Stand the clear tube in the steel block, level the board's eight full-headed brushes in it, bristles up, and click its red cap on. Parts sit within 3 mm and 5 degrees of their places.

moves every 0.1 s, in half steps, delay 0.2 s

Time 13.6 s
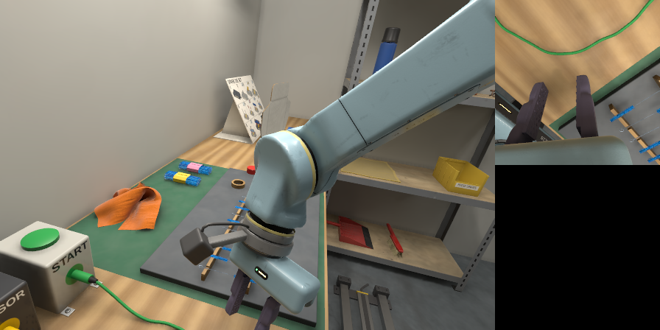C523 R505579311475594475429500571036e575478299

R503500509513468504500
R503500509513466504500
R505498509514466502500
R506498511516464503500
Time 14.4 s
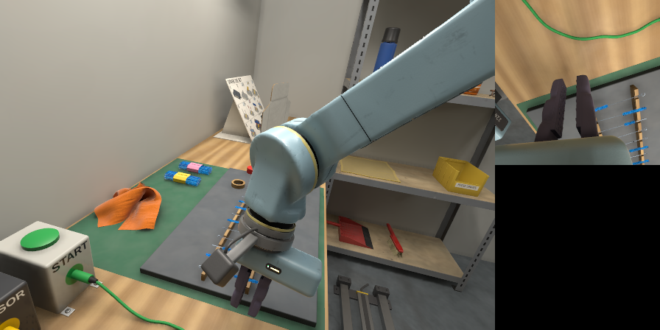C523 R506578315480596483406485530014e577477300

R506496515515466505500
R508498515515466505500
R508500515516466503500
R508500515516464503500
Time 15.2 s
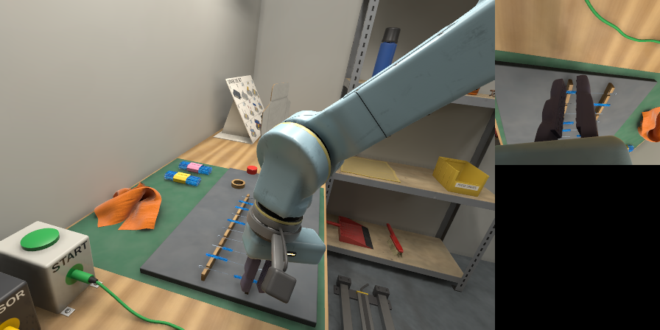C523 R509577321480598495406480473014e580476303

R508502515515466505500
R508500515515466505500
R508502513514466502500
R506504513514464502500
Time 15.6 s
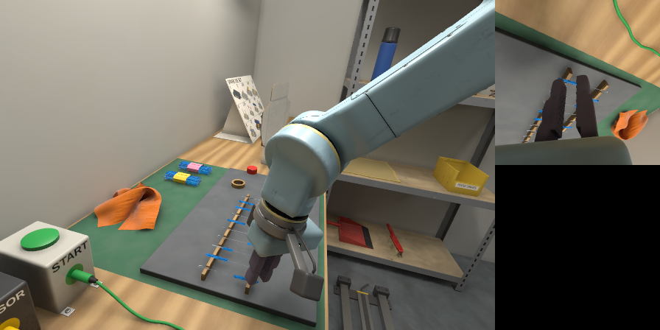C523 R511577325478598500417482447014e583475304

R506504515515464505500
R506504513515466505500
R506506511516466503500
R505508509516466503500
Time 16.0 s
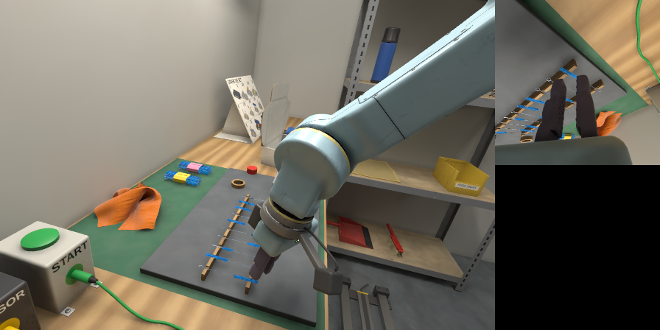C523 R513578328475597505436487424014e584474306

R505510507513466504500
R503510507513466504500
R503512507514468502500
R503514505512474502500
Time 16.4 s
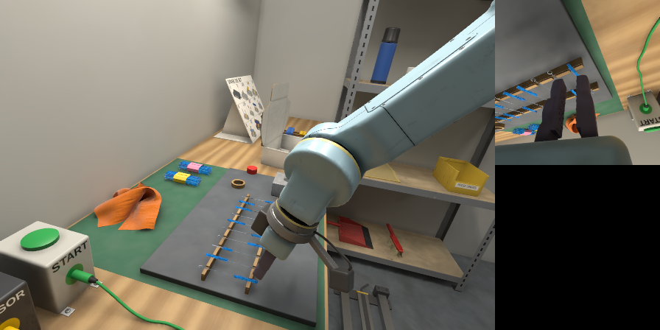C523 R514580330471595508458495409014e585474307

R501510504506486501500
R500504502502496500500
hold
hold
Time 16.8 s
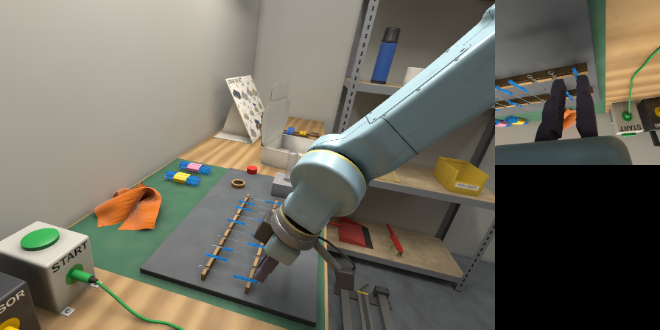C523 R514582331468594510473501404014e584474308

R498514500500500502500
R496526499500498502500
R496526499
R500520500500500500496
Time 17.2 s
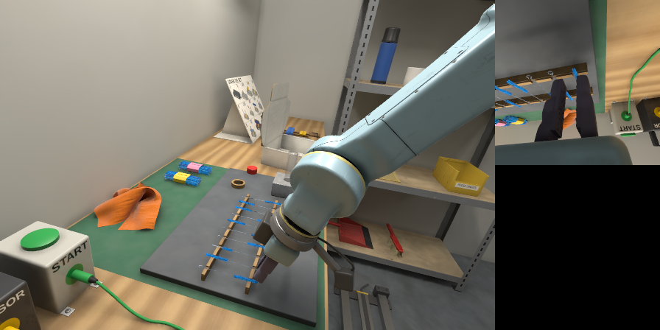C523 R514584331467594510473501404014e582475309

R502514502
R501506504
hold
hold
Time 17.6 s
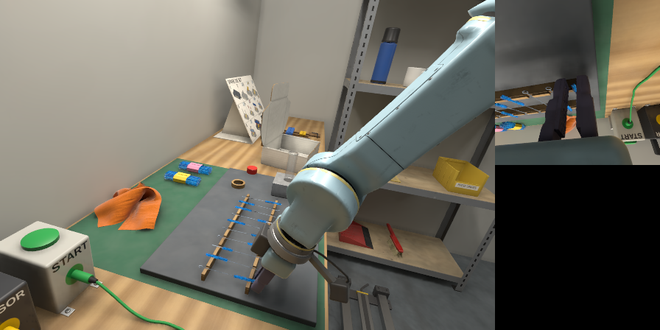C523 R513588331467594510474501403009e579476310

R500500500500500500491
hold
hold
hold
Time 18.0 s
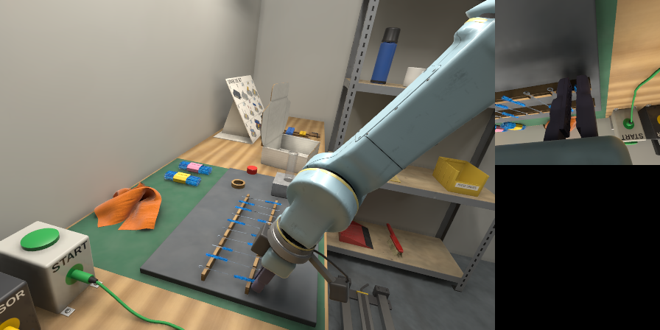C523 R514588331467594510474501403005e579476310

R500498500
R501478504499498494500
R503456509500494488500
R505442519504490478500
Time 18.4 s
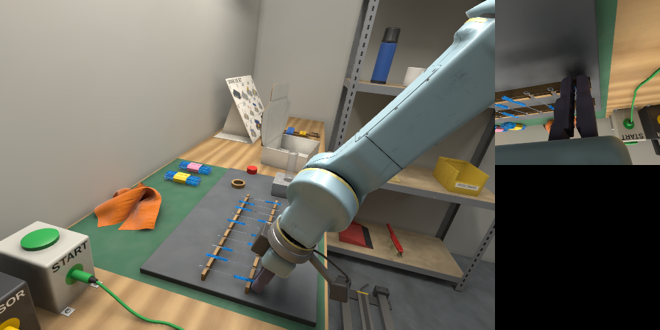C523 R514588331468594509474501403004e581476310

R507438530505488470500
R511438542504488466500
R514438553504488466500
R514440563504488466500
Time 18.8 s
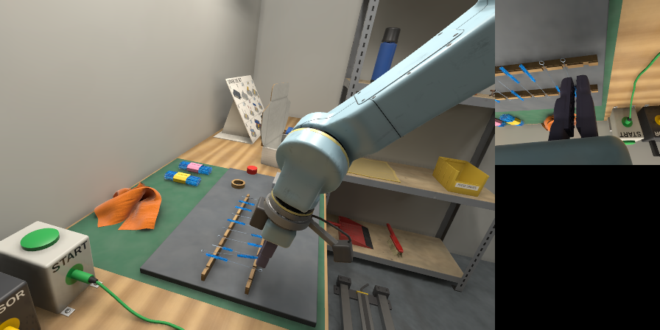C523 R515575337484598510482507402004e584474309

R517444570506488466500
R518446576506486464500
R519446580504486466500
R520448588504488466500
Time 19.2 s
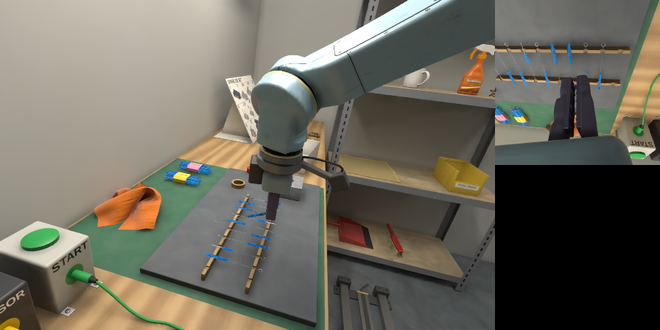C523 R518561351508599513494514401004e580476312

R521450591504488466500
R519454590506488466500
R521456595506486464500
R521460593504486466500
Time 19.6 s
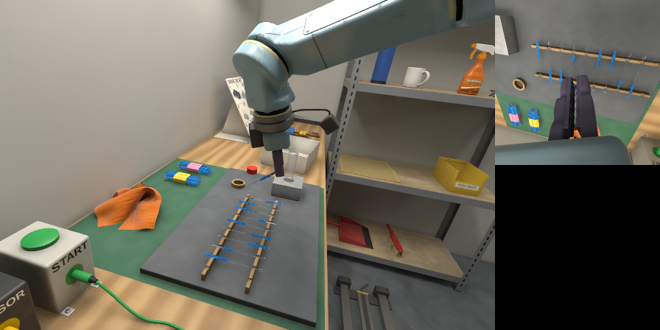C523 R522550370532593518508516402004e571481319

R520462597504488466500e448538532
R521464593506488466500
R519466590506486464500
R520470586506486464500
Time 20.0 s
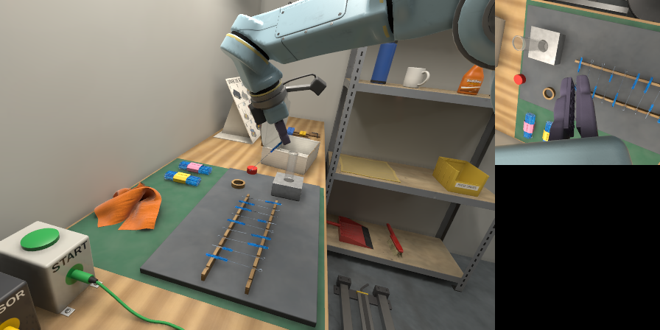C523 R527541391552582525522515404004e560488326

R517474584504486466500
R516476576504486466500
R517478570506486466500
R513484559506486466500
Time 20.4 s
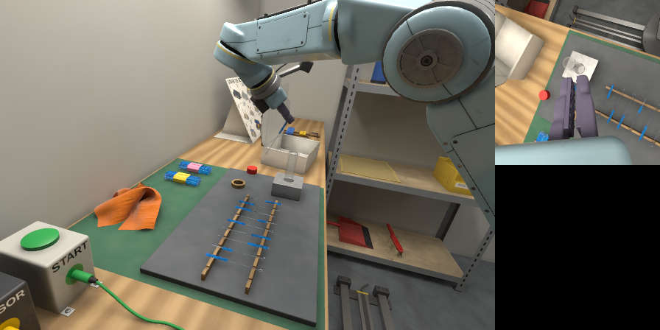C523 R531534410568565533535511407004e552498334

R510488550506486466500
R508490540503488468500
R507494530502490474500
R504498515502494486500
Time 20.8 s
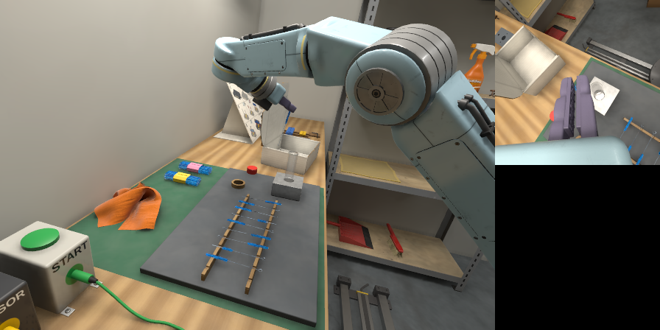C523 R533531422578547542545505411004e548504338

hold
R500500500
hold
R503500496500500500500
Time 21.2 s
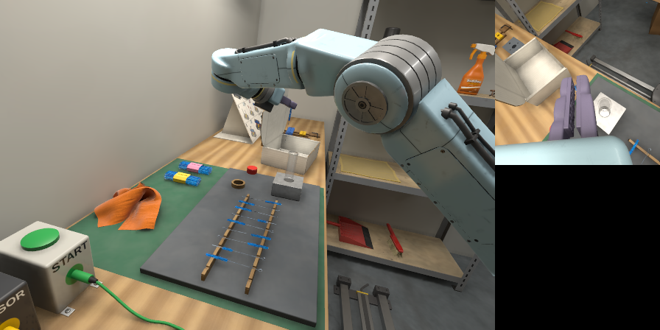C523 R534530426581536546550500413004e546506339

R517502481498500498500
R530504466
R525508470
R513516482
R505522493
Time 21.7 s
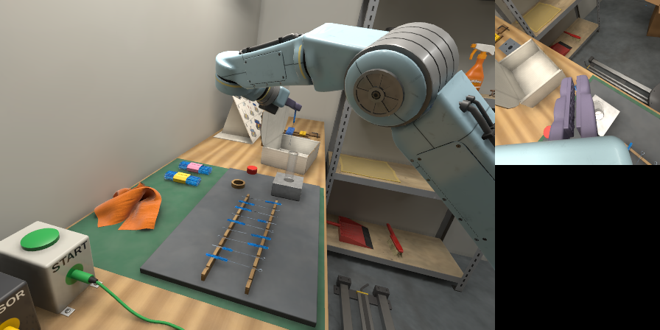C523 R539531421581536547550499413004e549500334

R500524498
R500534500
R500544500
R498560500
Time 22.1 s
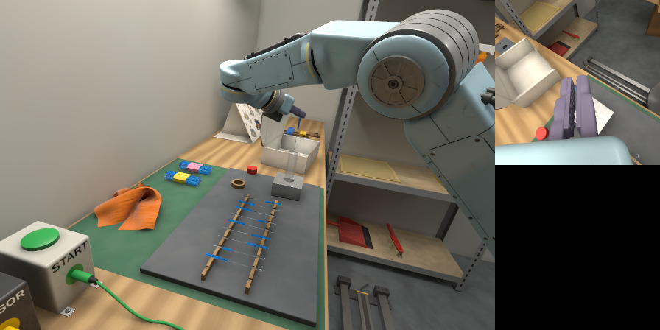C523 R540536419581536546550499413004e549500333

R498576502498500498508
R498576500
R500564500
R500538500
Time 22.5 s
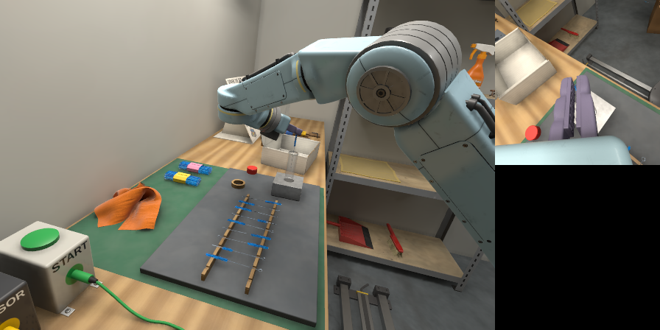C523 R540550419581535546550498413004e545505335

R500516500500500500510
R500504500500500500508
hold
hold
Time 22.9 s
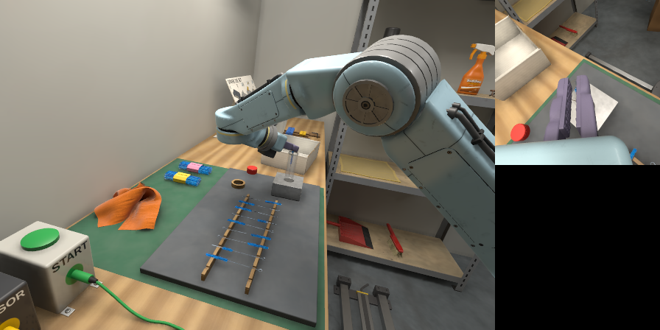C523 R540557419582535546550498413016e544506336

hold
hold
hold
hold
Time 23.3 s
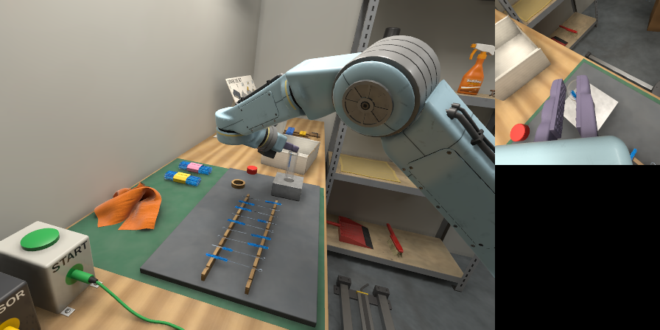C523 R540557419581535546550498413014e544506336

hold
hold
hold
R498494489498504510500
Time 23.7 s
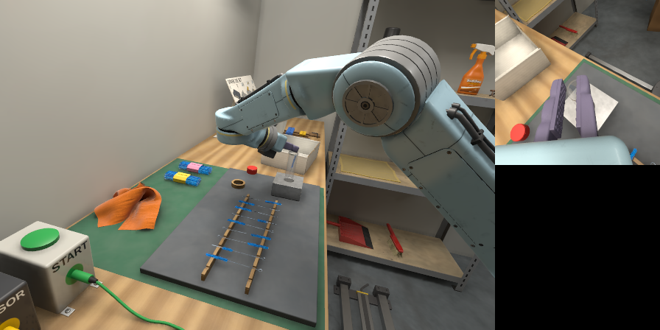C523 R540557419581535546550498413014e544506336

R493490479496508522500
R492488472497510528500
R491494466497512532500
R488496460496514534500
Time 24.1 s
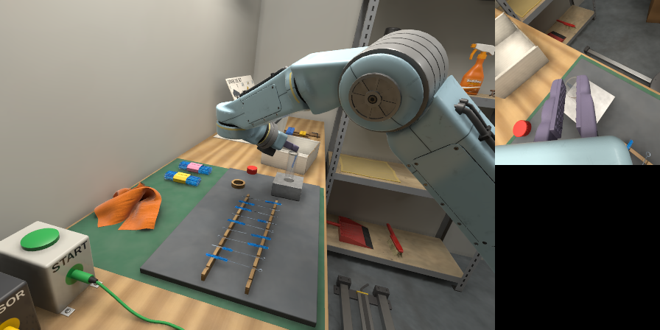C523 R539556416579545542546502411014e548502335

R487498455496514534500
R484502451494514534500
R483504444494514534500
R483508442496512534500
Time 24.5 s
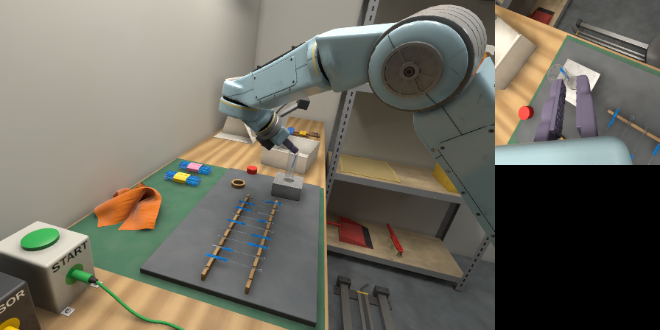C523 R536555407569564533536510407014e555495333

R481510442497512532500
R482512438496514534500
R480516438496514534500
R482516436494514534500
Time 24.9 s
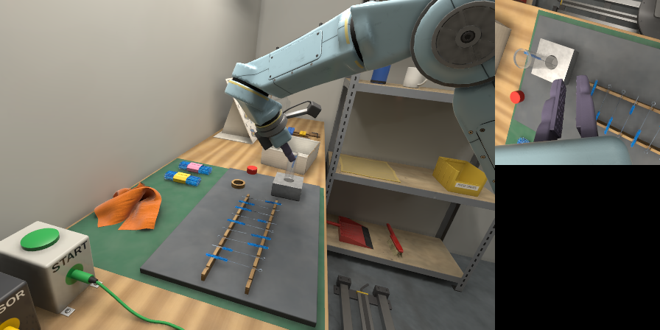C523 R532557394553581525523515404014e563487328

R480518438495512532500
R480520438496512534500
R482524438496514534500
R482526438494514534500
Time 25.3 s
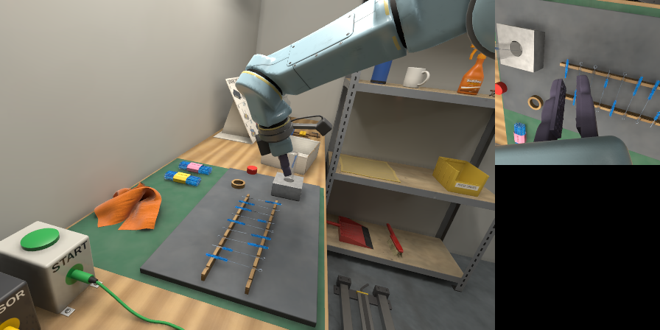C523 R528561380533593518509515402014e572481323

R481526442494512534500
R483526446496512534500
R484528449496512534500
R485532453497512532500
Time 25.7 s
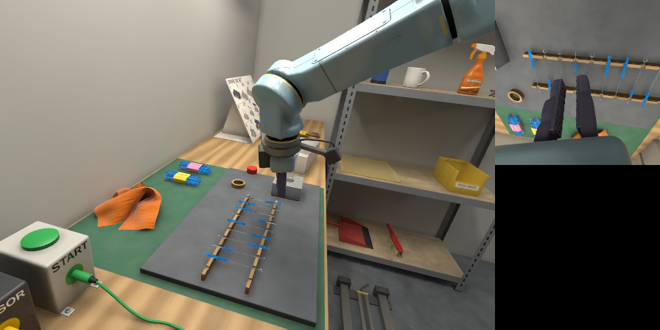C523 R524567367509599512495513401014e580477319

R487532457496514534500
R486534463494514534500
R489534470494512534500
R491536478497510528500
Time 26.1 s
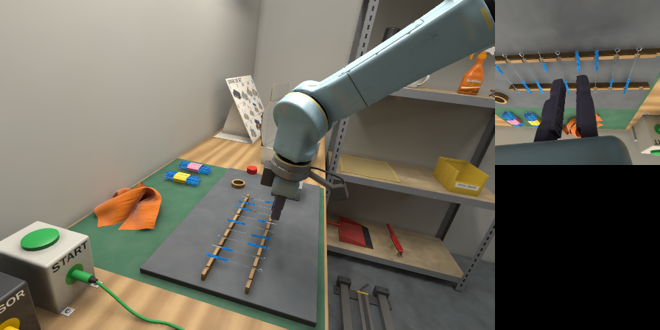C523 R521574356485598510482507402014e585475317

R494534485498508522500
R495522491498506512500
R500506498499502504500
hold
